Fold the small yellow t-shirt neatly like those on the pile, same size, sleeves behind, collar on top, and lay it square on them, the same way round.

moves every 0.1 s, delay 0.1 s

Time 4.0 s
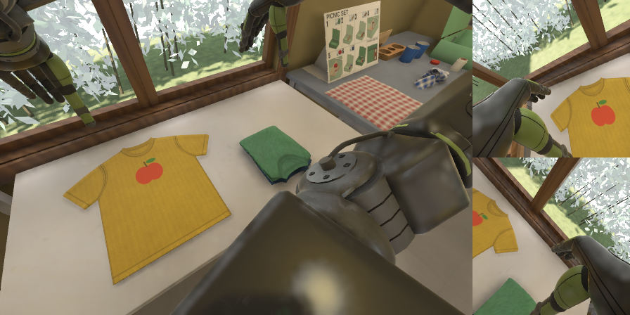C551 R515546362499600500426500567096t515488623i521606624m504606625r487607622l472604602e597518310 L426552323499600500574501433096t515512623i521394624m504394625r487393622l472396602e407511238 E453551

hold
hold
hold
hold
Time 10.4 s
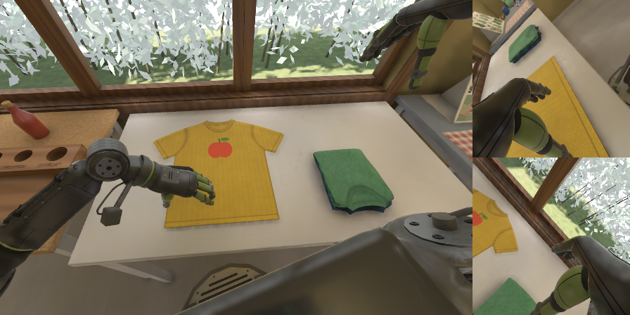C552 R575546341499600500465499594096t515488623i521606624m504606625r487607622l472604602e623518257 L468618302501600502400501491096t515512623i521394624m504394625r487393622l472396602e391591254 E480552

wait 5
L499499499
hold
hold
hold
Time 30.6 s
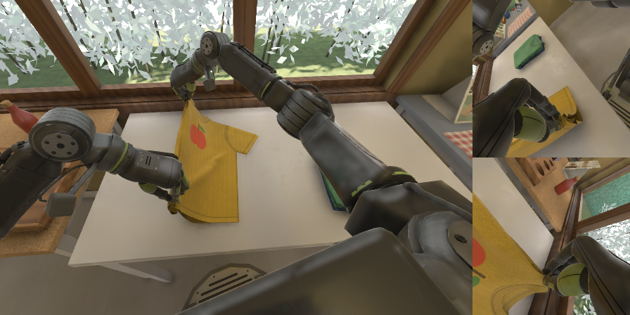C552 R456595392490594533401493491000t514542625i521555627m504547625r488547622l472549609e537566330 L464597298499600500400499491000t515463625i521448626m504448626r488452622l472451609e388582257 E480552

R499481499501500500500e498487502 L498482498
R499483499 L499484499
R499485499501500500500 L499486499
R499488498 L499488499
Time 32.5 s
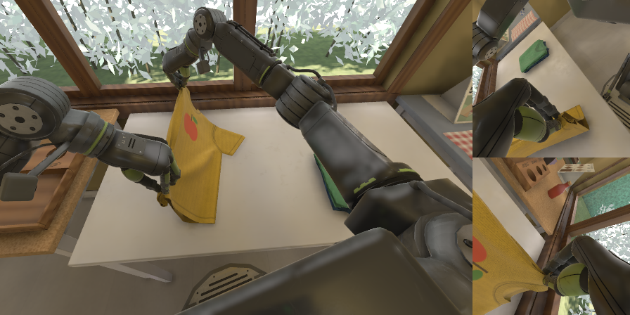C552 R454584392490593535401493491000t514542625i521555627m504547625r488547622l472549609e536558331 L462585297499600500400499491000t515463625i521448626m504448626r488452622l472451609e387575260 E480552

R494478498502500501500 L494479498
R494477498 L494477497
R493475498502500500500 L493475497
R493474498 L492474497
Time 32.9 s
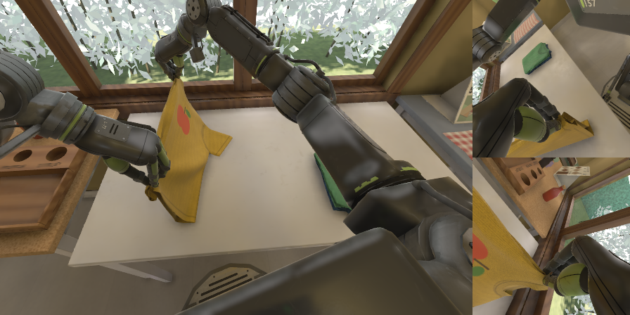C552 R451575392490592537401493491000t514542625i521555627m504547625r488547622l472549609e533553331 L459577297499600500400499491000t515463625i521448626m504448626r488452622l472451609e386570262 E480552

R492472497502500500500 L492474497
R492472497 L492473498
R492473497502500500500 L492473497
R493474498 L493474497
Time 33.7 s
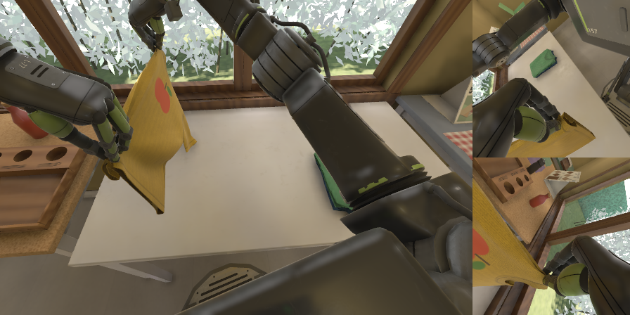C552 R444553391490590541401493491000t514542625i521555627m504547625r488547622l472549609e521537326 L452554296500600500400500491000t515463625i521448626m504448626r488452622l472451609e385557264 E480552

R496482499 L496483498e498486500
R497486497501500501500e475473478 L497486498e497487497
R499492497e485486486 L498492498e498493498
hold
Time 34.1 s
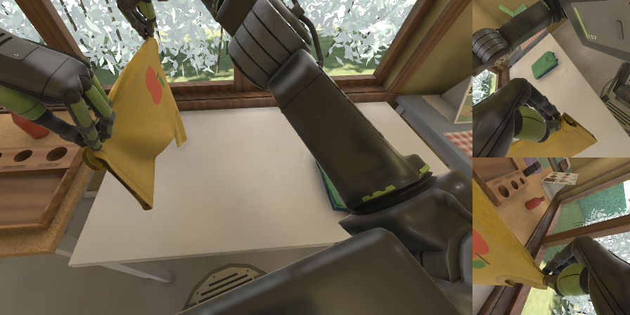C552 R441545390489590542401493490000t514542625i521555627m504547625r488547622l472549609e511526318 L449547295499600500400499492000t515463625i521448626m504448626r488452622l472451609e385551264 E480552

L502498500
hold
hold
hold
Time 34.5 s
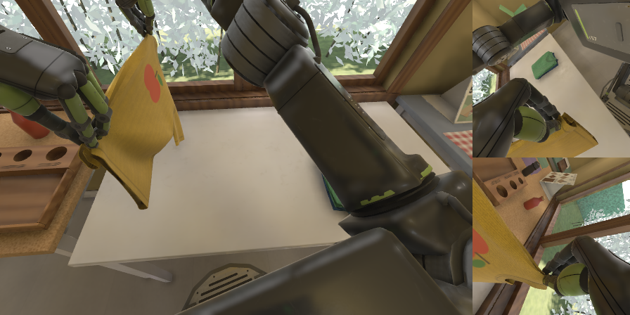C552 R441545391489590543401493491000t514542625i521555627m504547625r488547622l472549609e510525316 L449546295499600500400499492000t515463625i521448626m504448626r488452622l472451609e385550264 E480552

hold
hold
hold
hold
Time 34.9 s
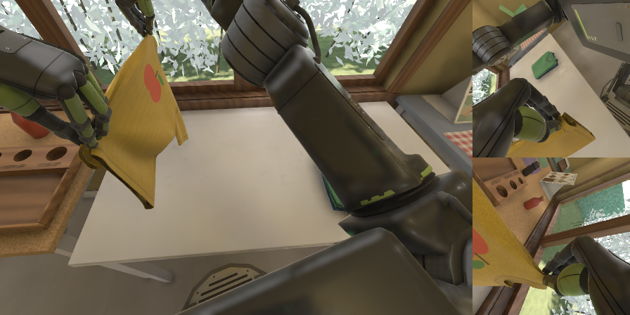C552 R441544391489590543401493491000t514542625i521555627m504547625r488547622l472549609e510525317 L449546295499600500400499492000t515463625i521448626m504448626r488452622l472451609e385550264 E480552

hold
Lm501511494
hold
hold
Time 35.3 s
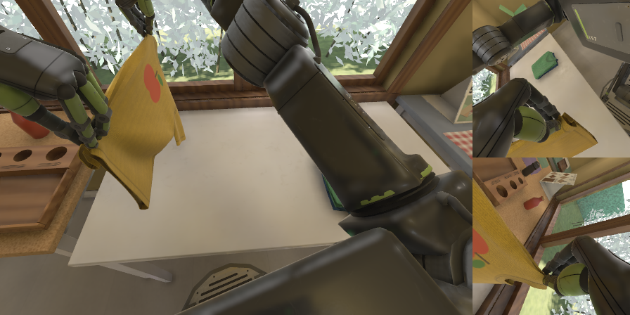C552 R441545390489590543401493491000t514542625i521555627m504547625r488547622l472549609e510525317 L449546295499600500400499492000t515463625i521448626m504448626r488452622l472451609e385550264 E480552

hold
hold
hold
hold
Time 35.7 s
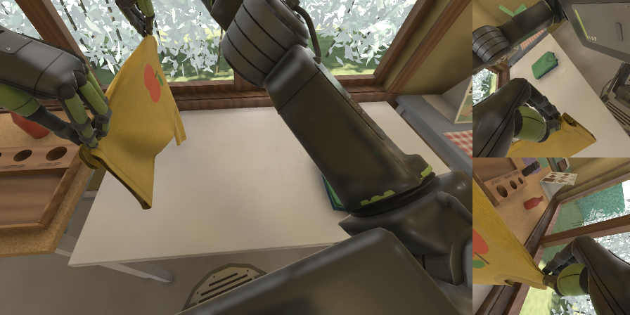C552 R441545391489590543401493491000t514542625i521555627m504547625r488547622l472549609e510525317 L449546295499600500400499492000t515463625i521448626m505448626r488452622l472451609e385551264 E480552

hold
hold
R504504500e513512512 L504505499
R506510499 L506510499
R509514499t503520492i499486494 L506512500
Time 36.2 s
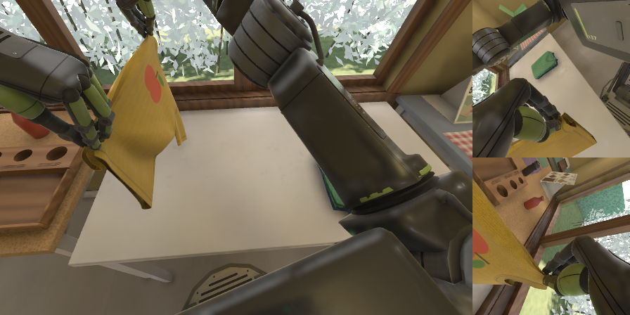C552 R441546391490590543401493491000t514542625i521555627m504547625r488547622l472549609e513526319 L450548295499600500400499492000t515463625i521448626m505448626r488452622l472451609e385551264 E480552

R509513499500500500500t503523490i499484493m500495497 L507512500
R512512499t504527488i498482493m501494497 L511512500
R516512499t503524489i497482493 L516512499
R520513501t502518493i497485495m501496498 L519512500
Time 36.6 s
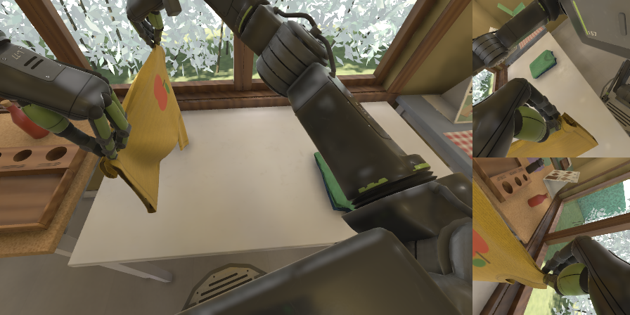C552 R445552391490590543401493491000t514544624i521556627m504547625r488547622l472549609e524536327 L453554295499600500400499492000t515463625i521448626m505448626r488452622l472451609e385555264 E480552

R520513501499500500500t504521491i499483493m500494497 L519512501
R520512501t504525488i499481492m500493496 L519512501
R519512501t505529486i499479491 L518512500
R518513500t506532484i501477490m501492495 L518512500
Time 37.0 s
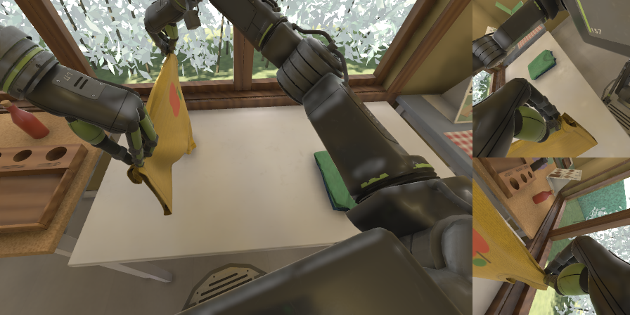C552 R453558391490590543401493491000t513543624i516555627m504547625r488547622l472549609e533543330 L461560296499600500400499492000t515463625i521448626m505448626r488452622l472451609e388557267 E480552

R518512500499500500500t507535481i502475489m501491494 L518512500
R519514501 L519513500
R519515501499500500500m499492495 L519515500
R519516500t504518490i498483492m501497499 L519516500
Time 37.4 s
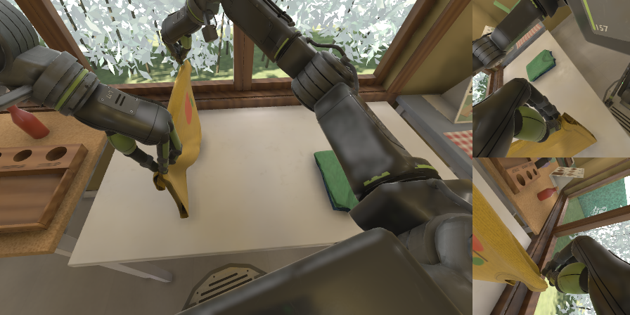C552 R461564392490590542401493491000t514554620i522551626m504542622r488547622l472549609e542549332 L469566297499600500400499492000t515463625i521448626m505448626r488452622l472451609e391560270 E480552

R519516500499500500500i497484493 L518516501
R519516500498500500500t504519489i498481492 L518515501
R518515500t502494502i499496498m499509504r500504500l500502500 L518515500500500499500
R518515501t501491504i497500500m500509504l501504500 L519516500
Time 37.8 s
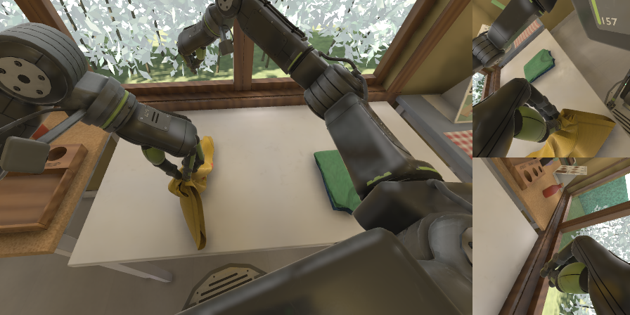C552 R469572392490591540401493491000t514555620i523550626m504540621r488547622l472549609e550555333 L477574297499600500400499492000t515463625i521448626m505448626r488452622l472451609e395564273 E480552

R519515501i499498499 L518516500
R519516500499500499500t503506497i498489495m500505503l500502500 L518515501
R518516500t501498499i499494498m499507504 L518516501
R518516500499500500500t500496500i500496499 L519516500
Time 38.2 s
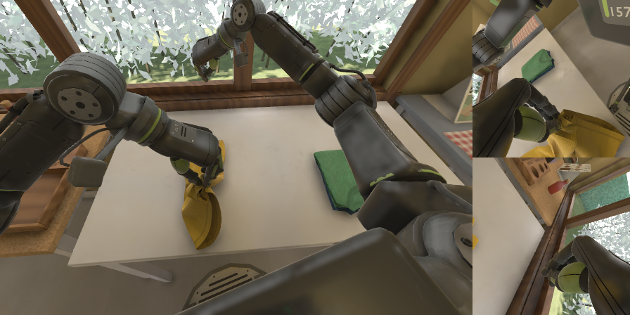C552 R477579393490592539401493491000t514555620i522551625m505541620r488550622l473553609e557560332 L485581298499600500400499492000t515463625i521448626m505448626r488452622l472451609e399568276 E480552

R518516500t499492501i500499500m498508505 L518515500
R518515500499500500500t499491502m498509506 L518515500
R518515500t498491502i500501500 L518516500
R518516500499500500500t498492502i501500500 L517516500
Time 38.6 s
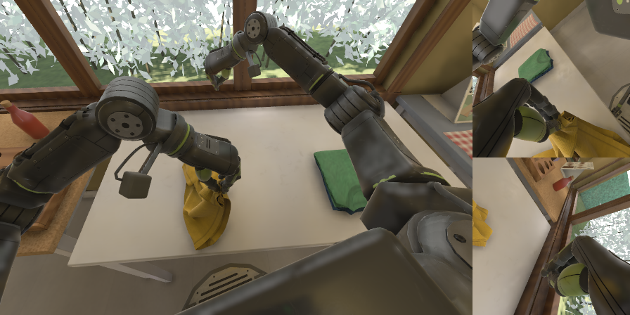C552 R484586394490592538401493491000t514553619i523550626m505539619r488550622l472553609e564565330 L492588298499600500400499492000t515463625i521448626m505448626r488452622l472451609e405572279 E480552

R516515500t498493501m497510507 L516514500
R510508500t497493501i501501500 L510509500500499500500
Rt497493501
Rt496493501i501503501m496511507
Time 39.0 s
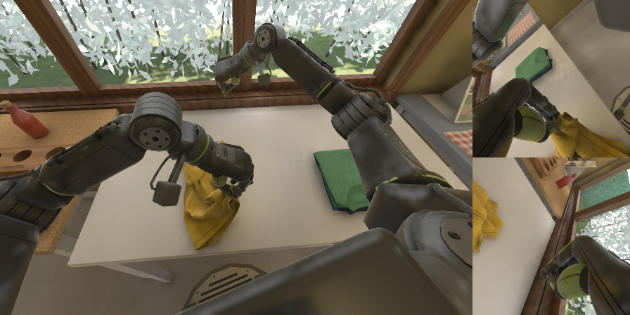C552 R491592394490592537401492491000t514551618i524549625m505538619r488550622l472553609e568568329 L499594299499600500400499491000t515463625i521448626m505448626r488452622l472451609e409575281 E480552

Rt496493501
Ri502504501
R500499499t495493501
Rm495512508
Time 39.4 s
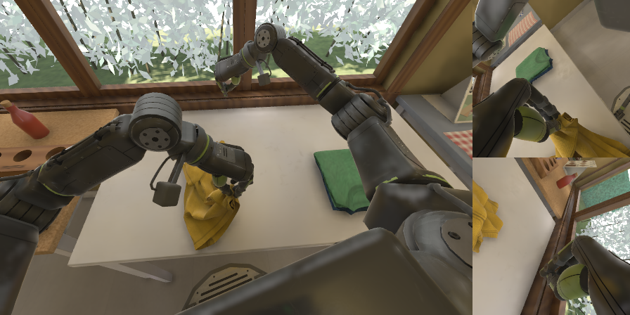C552 R491592394490592537401493491000t515551617i525549625m505537619r488550622l472553609e568568329 L499594299499600500400499491000t515463625i521448626m505448626r488452622l472451609e409576281 E480552

R499499499
hold
hold
hold
R496501494499500499500t495491502i502507502m494514509r500502500l500502500 L500501498
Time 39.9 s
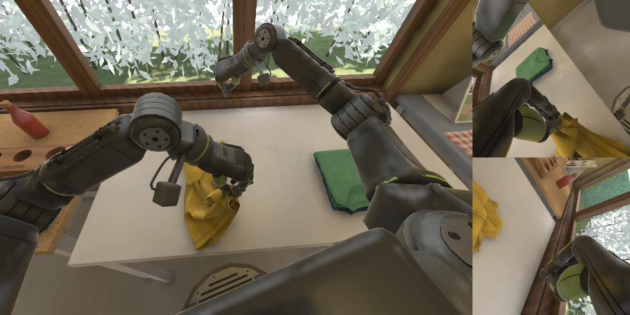C552 R491592395490592537401493491000t515550617i525548625m506537619r488550622l472553609e568568329 L499594299499600500400499491000t515463625i521448626m505448626r488452622l472451609e409576281 E480552

R492503490498500499500t495482503i502513503m493522510r499511500l499509501 L501504498
R490504487497500498500t495472503i502524504m492532510r500516501l499518501 L501506498
R489504486497500498500t494468503i502525504m493533510r500518500l499518500 L502507499
R487505485497500498500t498479502i500518502m498520502r500512500l501512499 L503508499
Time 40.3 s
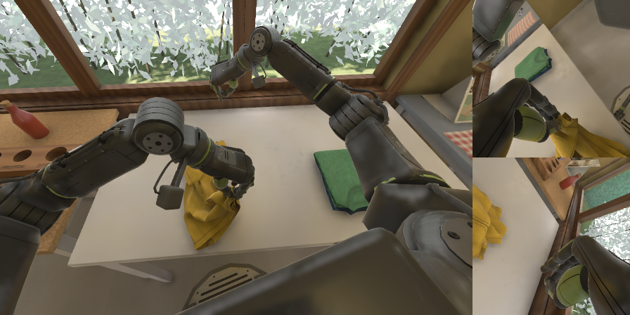C552 R488594391492594534400495492012t511533620i526562628m500558627r486564623l471565610e567569329 L499596299499600500400499491000t515463625i521448626m505448626r488452622l472451609e409577280 E480552

R486506483496500498500i498509500m499512502r501506499l501507499 L503508498
R485506482496500498500t502498502i498503499m499506500r501502499e494500501 L503509498
R484506481495500498500t502500502i498501498m499503500e493499501 L504510498
R484507480495500498500t502501502i498501498 L504510498
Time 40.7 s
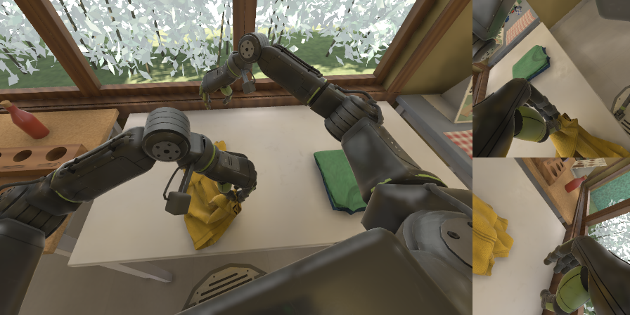C552 R482598383495596528400497492039t511519621i525574629m499572629r486574622l472575609e565569329 L501601299499600500400499491000t515463625i521448626m505448626r488452622l472451609e410579280 E480552

R483508479495500497500i498499498m499503500r501499500 L504511498
R483509478495500497500t501501501 L504511498
R482508478495500498500t501501501i499499499 L504511498
R482508478495500497500t501501501 L504511498
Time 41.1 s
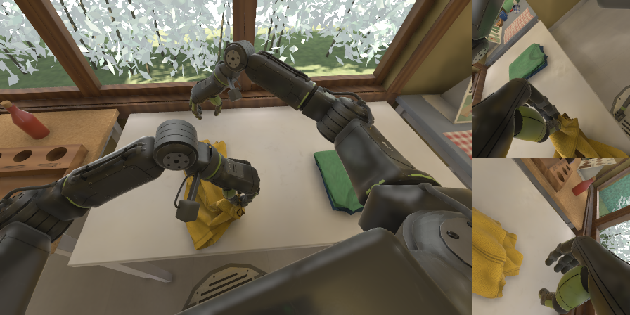C552 R475602374499598520400500492039t513520623i522573626m499573628r487574622l472575609e561570329 L503606298499600500400499491000t515463625i521448626m505448626r488452622l472451609e411582279 E480552

R482508478495500497500 L504511499
R483508479495500498500t501501500 L504512499
R483508479495500498500 L504512498
R484508480496500497500 L504510498
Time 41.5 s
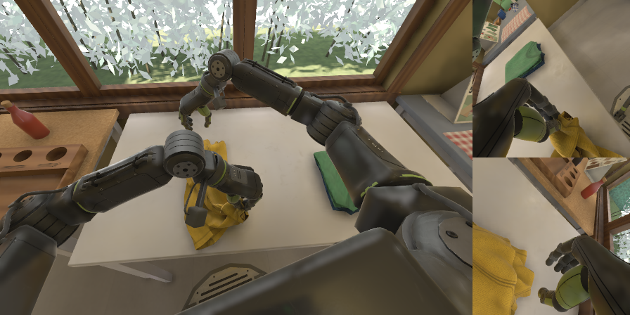C552 R467606365502599512400503492038t514521624i522573626m499574628r487574622l472575609e556572330 L505612298499600500400499491000t515463625i521448626m505448626r488452622l472451609e413585278 E480552

R484508481496500497500 L504510498
R485507482496500498500i499499499 L504509499
R486506483496500498500 L504508499
R488505484496500498500 L503508498
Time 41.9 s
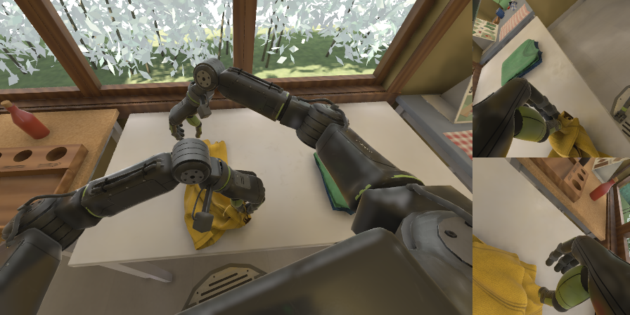C552 R461610357506600506401507492037t514521624i521572625m499574628r487574622l472575609e550574329 L507616298499600500400499491000t515463625i521448626m505448626r488452622l472451609e414588278 E480552

R489505486497500499500 L503507498
R490504487498500499500 L502506499
R492503489498500499500 L502505499
R496502493
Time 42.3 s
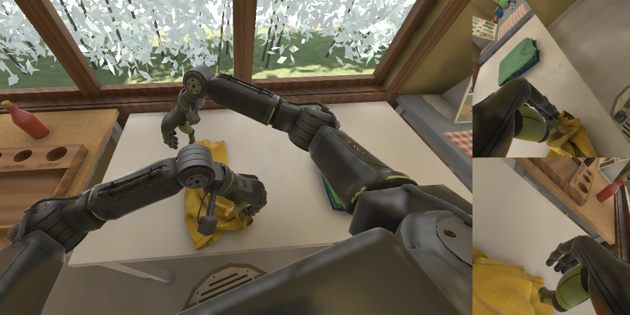C552 R456612351509600502401509491037t514521624i521572625m499574628r487574622l472575609e545575329 L508620298499600500400499491000t515463625i521448626m505448626r488452622l472451609e415590277 E480552

R499500497
hold
hold
R500500498500499499500
R501502497500498497500
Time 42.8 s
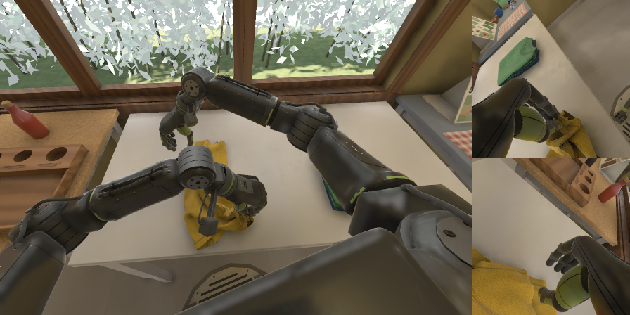C552 R455613350509600501401509491037t514521624i521572625m499574628r487574622l472575609e544576328 L508620298499600500400499491000t515463625i521448626m505448626r488452622l472451609e415590277 E480552

R502503495501497496500
R502504494501496496500
R502504494501495495500e496495501
R503504493501495495500
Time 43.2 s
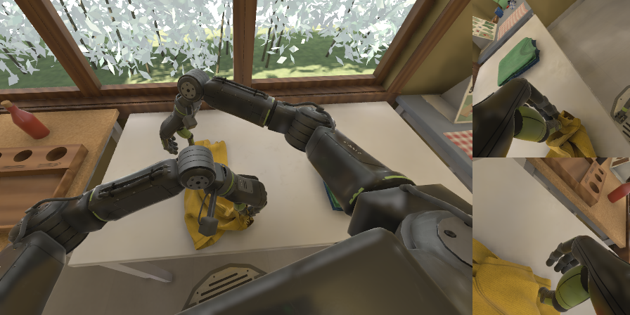C552 R457615348515599502402515486037t514521624i521572625m499574628r487574622l472575609e543575328 L508620298499600500400499491000t515463625i521448626m505448626r488452622l472451609e415590277 E480552

R503505493501495494500
R503506492501495494500
R503506492502495494500
R503505493502495494500
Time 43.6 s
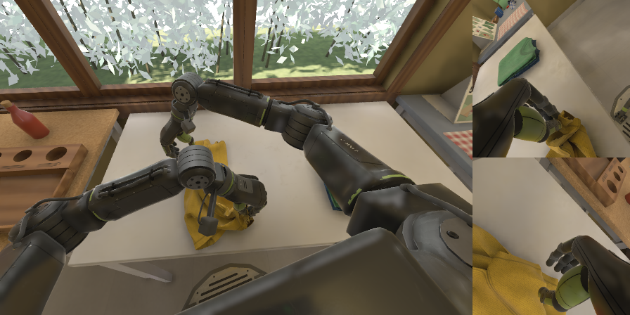C552 R458618345523597506405524479037t514521624i521572625m499574628r487574622l472575609e541574329 L508620298499600500400499491000t515463625i521448626m505448626r488452622l472451609e415590277 E480552

R503505493501495494500
R503505493501495495500
R503505493501495495500
R502504494501496495500
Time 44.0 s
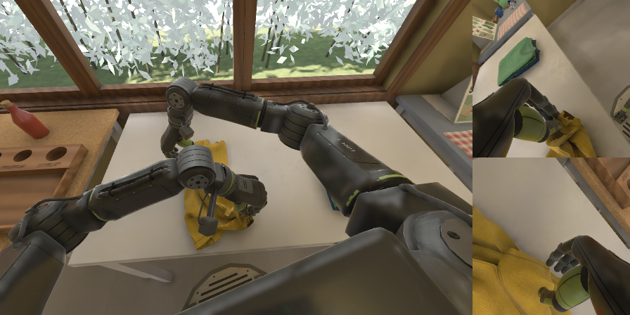C552 R460620343531595510410532472037t514521624i521572625m499574628r487574622l472575609e538573328 L508620298499600500400499491000t515463625i521448626m505448626r488452622l472451609e415590277 E480552

R502503495501497496500
R502502496501497497500
R501501497
hold
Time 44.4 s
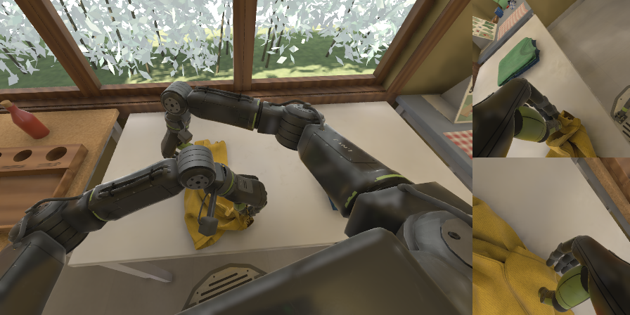C552 R461622341535593513413538468037t514521624i521572625m499574628r487574622l472575609e536573328 L508620298499600500400499491000t515463625i521448626m505448626r488452622l472451609e415590277 E480552

hold
R500500499
R500502498
R500504498
R499504499
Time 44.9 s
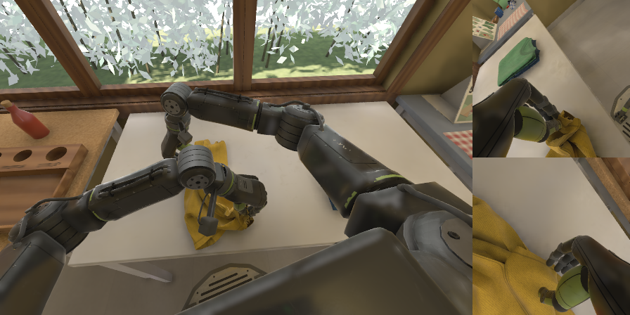C552 R461623341536593513413538468037t514521624i521572625m499574628r487574622l472575609e536573328 L508620298499600500400499491000t515463625i521448626m505448626r488452622l472451609e415590277 E480552

R499504499
R499504499
R500504499
R500504499
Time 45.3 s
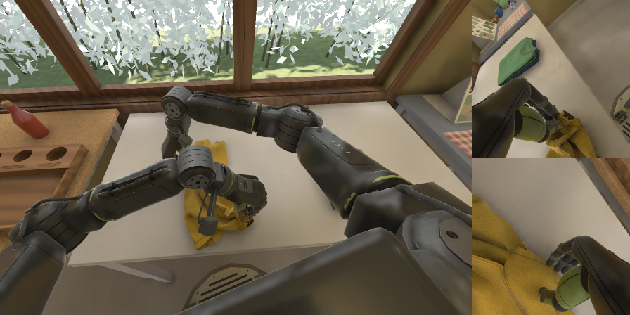C552 R460625341535593512413538468037t514521624i521572625m499574628r487574622l472575609e536575328 L508620298499600500400499491000t515463625i521448626m505448626r488452622l472451609e415590277 E480552

R500504499t501500501m501500500
R500504499
R500504499m502500499
R499504499
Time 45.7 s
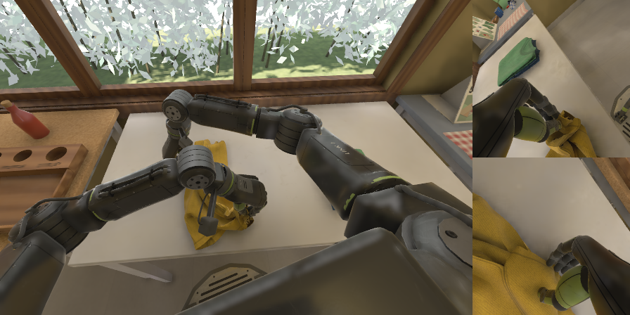C552 R460627341535593512413538468037t515521624i521572625m500574628r487573622l472575609e536576327 L508620298499600500400499491000t515463625i521448626m505448626r488452622l472451609e415590277 E480552

R499504499m502500499
R500504499m502500498
R500499499m502501498
R501497499m502502499
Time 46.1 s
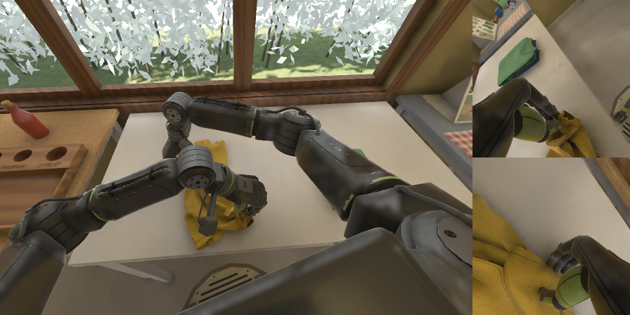C552 R460629341535593513413537469035t515521625i521572625m502571626r487573622l472575609e535577327 L508620298499600500400499491000t515463625i521448626m505448626r488452622l472451609e415590277 E480552

hold
hold
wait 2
R500499499
R500499499501500498500
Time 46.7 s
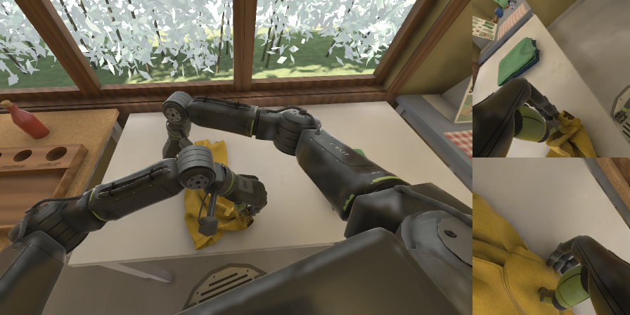C552 R460629341535593512413538468036t515521625i521572625m504573625r487573622l472575609e535576327 L508620298499600500400499491000t515463625i521448626m505448626r488452622l472451609e415590277 E480552

R499500499501500496500
R498500498502500495500
R499500498502500494500
R499499498502500494500
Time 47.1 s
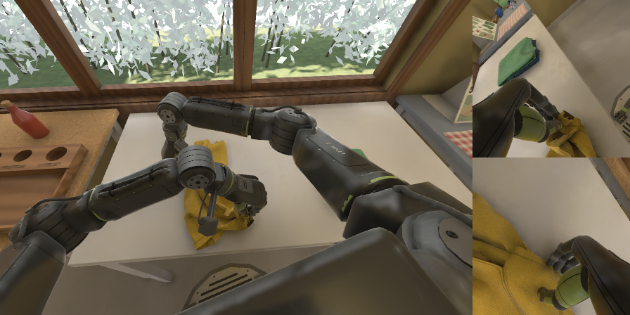C552 R460629341541590514415543469036t515521625i521572625m504572625r487573622l472575609e533575327 L508620298499600500400499491000t515463625i521448626m505448626r488452622l472451609e415590277 E480552

R499499499502500495500m500500501
R499500499502500496500
R498500498i500501501
R497500498
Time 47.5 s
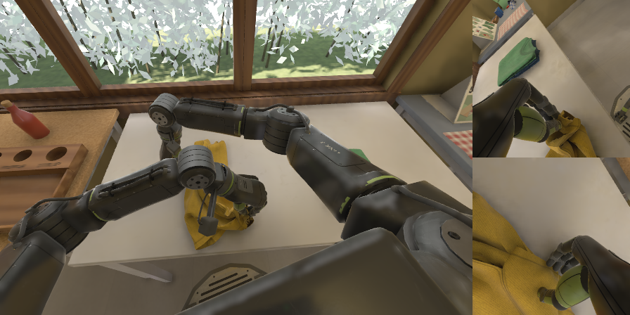C552 R459629341547587517419550471035t515521625i521571625m504571625r487573622l472575609e528574326 L508620298499600500400499491000t515463625i521448626m505448626r488452622l472451609e415590277 E480552

R496500498m499502501
R495500497i500503501
R494500496i500503500m499503500
R494500496i500504500
